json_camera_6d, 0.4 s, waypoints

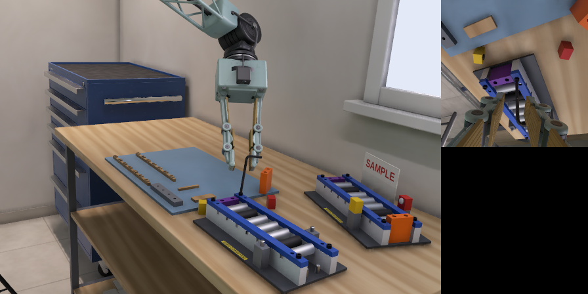R 49 27 994, 0 93 -37, 100 3 9, 34. Base. Camera 429, 6 -96 -27
{"arm": {"position": [0.049, 0.027, 0.994], "rotation": [-0.091, 0.372, 0.924, 0.996, 0.033, 0.085], "gripper": 0.034}, "base": [0.000, 0.000, 0.000]}

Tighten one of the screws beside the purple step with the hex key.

{"arm": {"position": [0.048, 0.008, 1.003], "rotation": [-0.091, 0.372, 0.924, 0.996, 0.033, 0.085], "gripper": 0.034}, "base": [0.000, 0.000, 0.000]}
